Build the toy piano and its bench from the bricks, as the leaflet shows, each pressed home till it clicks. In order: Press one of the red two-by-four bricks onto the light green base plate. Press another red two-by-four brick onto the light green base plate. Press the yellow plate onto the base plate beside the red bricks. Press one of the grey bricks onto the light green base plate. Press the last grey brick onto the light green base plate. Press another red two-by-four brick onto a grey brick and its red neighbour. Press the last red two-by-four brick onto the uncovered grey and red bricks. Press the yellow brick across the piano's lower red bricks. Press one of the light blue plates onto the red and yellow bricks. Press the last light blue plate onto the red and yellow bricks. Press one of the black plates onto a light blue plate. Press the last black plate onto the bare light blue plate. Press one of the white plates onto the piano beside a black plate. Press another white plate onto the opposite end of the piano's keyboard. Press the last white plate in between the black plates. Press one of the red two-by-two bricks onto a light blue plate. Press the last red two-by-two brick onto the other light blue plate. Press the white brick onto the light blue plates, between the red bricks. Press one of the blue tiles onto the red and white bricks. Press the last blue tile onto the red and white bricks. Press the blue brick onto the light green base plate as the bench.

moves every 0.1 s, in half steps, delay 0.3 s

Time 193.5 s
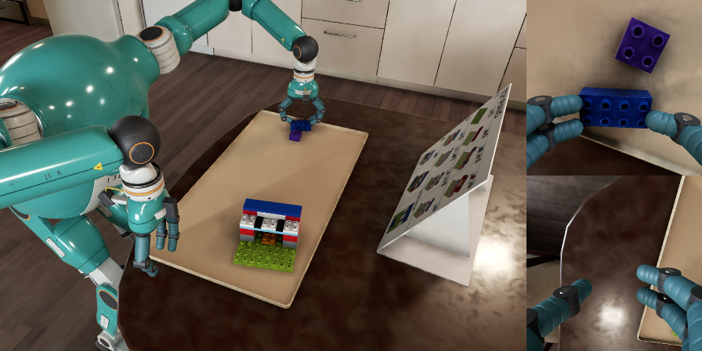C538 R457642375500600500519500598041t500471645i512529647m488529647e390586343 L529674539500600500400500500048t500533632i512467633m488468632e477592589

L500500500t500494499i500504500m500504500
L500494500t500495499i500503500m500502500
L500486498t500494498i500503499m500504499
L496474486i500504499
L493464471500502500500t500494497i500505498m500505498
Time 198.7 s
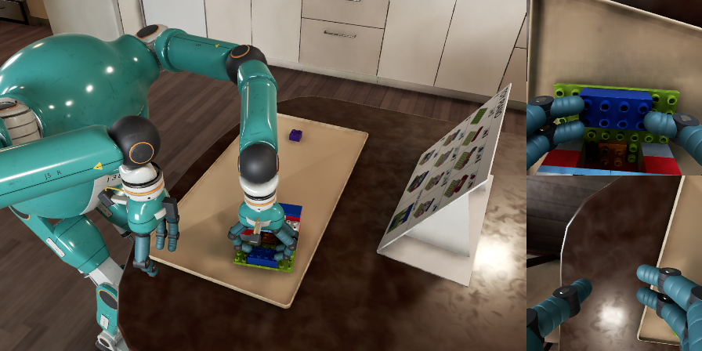C538 R457642375500600500519500598041t500471645i512529647m488529647e390586343 L501673403504600499402504519048t500533630i512468632m488468632e492600476

L502536500
hold
L500534500
hold
hold
L500518500t500491499i500507499m500507499
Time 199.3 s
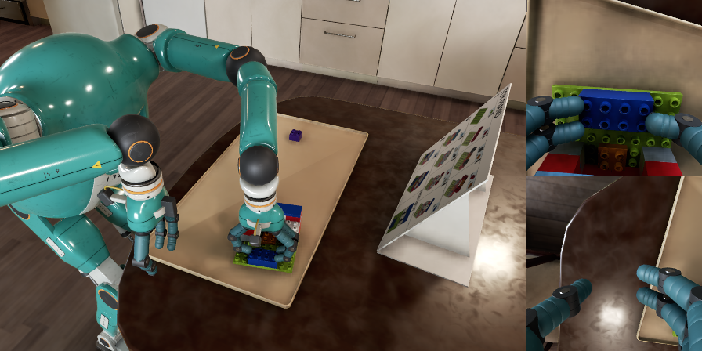C538 R457642376500600500519500598041t500471645i512529647m488529647e390586343 L501674403504600499402504519049t500534628i512468631m488468630e492601476

L500504500t500500501i500501500m500501500
L500502500t500501501i500499502m500499502
L500500500t500503504i500497505m500497504
Lt500504505i500495506m500495506
L498496500
L498490500i500497503
L500482502t500504503
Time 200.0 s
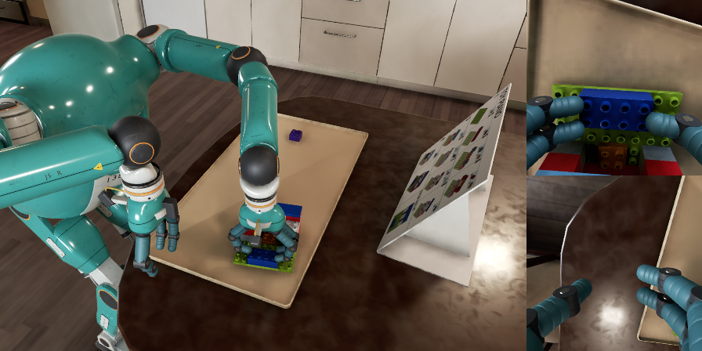C538 R457642375500600500519500598041t500471645i512529647m488529647e390586343 L501673403503600500402503519051t500535631i512467633m488466633e492601476

L502468514t500502501m500500501
L503456530t500500501
L505450548
L507446562500500502500t500499501e527450563
L508452574
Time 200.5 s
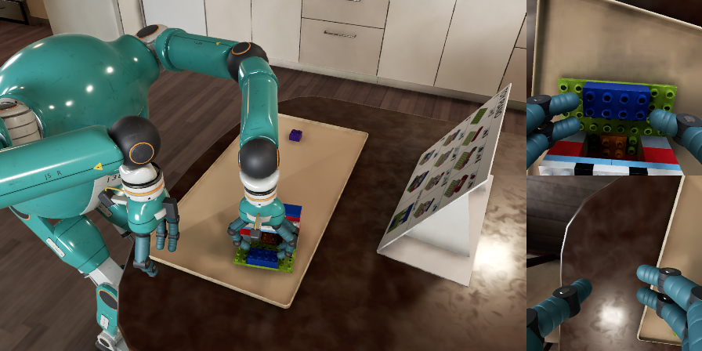C538 R457642375500600500519500598041t500471645i512529647m488529647e390586343 L501667405504600500402504518059t500539635i512463637m488463637e494596480

L509460581500500502500
L508470586
L510470585
L510470587502500504500
L510470587
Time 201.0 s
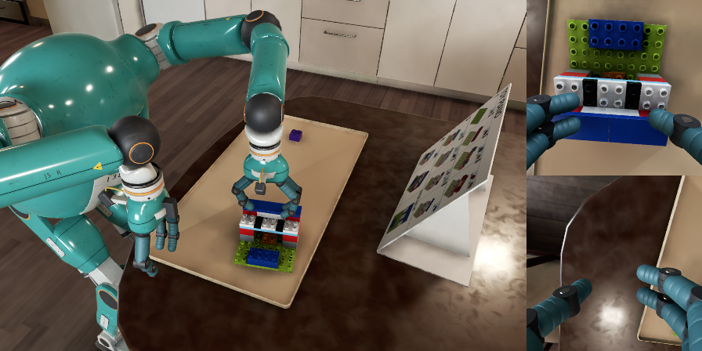C538 R457642375500600500519500598041t500471645i512529647m488529647e390585343 L504655424503600499402503518058t500538636i512463637m488463637e502585501

L510472585e503480582
L509474581500500502500e497480579
L508476572
L507480560
L505484544502500502500
